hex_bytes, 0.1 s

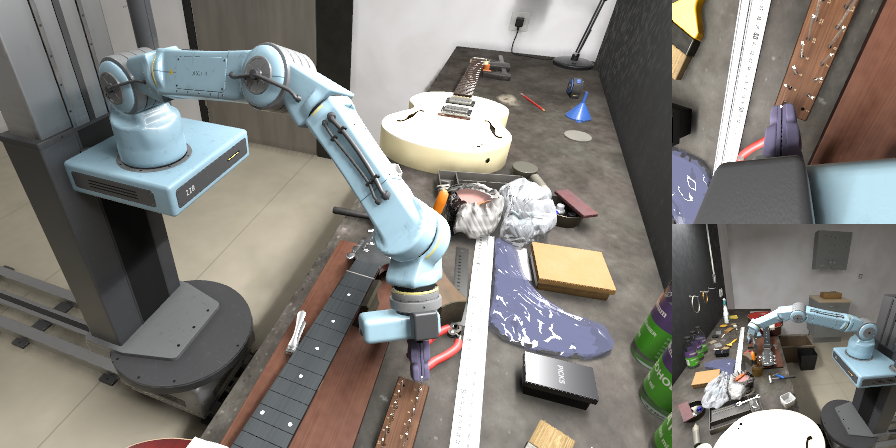R 126 524 378, 9 86 -50, -99 2 -15, 0. Base. Camera 1358, 1 59 81, 100 -2 0

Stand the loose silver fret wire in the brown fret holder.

800800800800800800CAA800800800
